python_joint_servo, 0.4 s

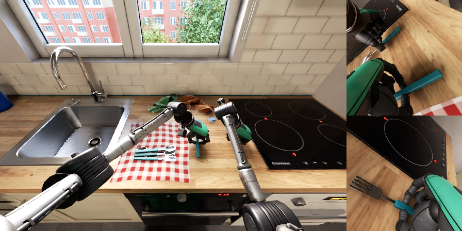R joints 26 2 -7 88 -34 -111 83, 495 -295 160, 1 1 -100, 0 -100 -1, 3, tips 17 34 106, 19 58 108, 7 45 63, -10 42 56, -22 42 51. L joints 52 3 -55 66 66 -71 -47, 479 -113 159, 0 2 -100, 0 100 2, 3, tips 17 -33 106, 19 -58 108, 7 -45 63, -10 -43 56, -22 -42 51. Torso joints 355. Base. Head 0 39. Camera 100 0 661, 76 0 -65, 0 -100 0
right.servo_j([0.447, 0.037, -0.114, 1.540, -0.594, -1.936, 1.444])
right.gripper.move(0.003)
right.move_thumb(0.017, 0.034, 0.106)
right.move_index(0.019, 0.058, 0.108)
right.move_middle(0.007, 0.045, 0.063)
right.move_ring(-0.010, 0.042, 0.056)
right.move_little(-0.022, 0.042, 0.051)
left.servo_j([0.905, 0.055, -0.960, 1.146, 1.154, -1.232, -0.814])
left.gripper.move(0.003)
left.move_thumb(0.017, -0.033, 0.106)
left.move_index(0.019, -0.058, 0.108)
left.move_middle(0.007, -0.045, 0.063)
left.move_ring(-0.010, -0.043, 0.056)
left.move_little(-0.022, -0.042, 0.051)
torso.move(0.355)
base.move(0.000, 0.000, 0.000)
head.move(0.001, 0.680)

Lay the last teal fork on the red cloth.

right.servo_j([0.462, 0.039, -0.115, 1.562, -0.599, -1.967, 1.421])
right.gripper.move(0.000)
right.move_thumb(0.018, 0.040, 0.103)
right.move_index(0.020, 0.050, 0.104)
right.move_middle(0.007, 0.045, 0.062)
right.move_ring(-0.010, 0.043, 0.056)
right.move_little(-0.021, 0.041, 0.052)
left.servo_j([0.918, 0.060, -0.953, 1.173, 1.156, -1.256, -0.790])
left.gripper.move(0.001)
left.move_thumb(0.018, -0.040, 0.103)
left.move_index(0.020, -0.050, 0.104)
left.move_middle(0.007, -0.045, 0.062)
left.move_ring(-0.010, -0.044, 0.056)
left.move_little(-0.021, -0.042, 0.051)
head.move(0.003, 0.681)
